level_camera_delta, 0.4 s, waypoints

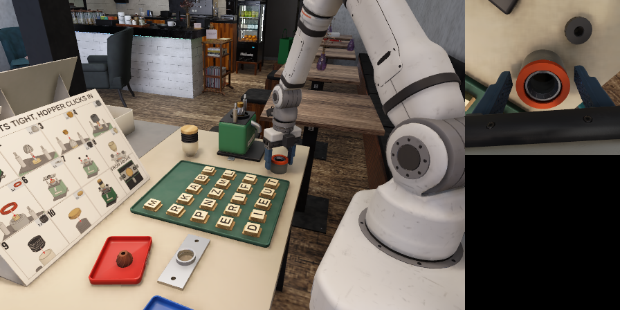R 162 472 861, -1 100 1, 90 0 43, 75. Base. Camera 500, 1 46 89, 100 -2 0

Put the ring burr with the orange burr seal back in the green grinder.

R500500500500500500470 B500500500
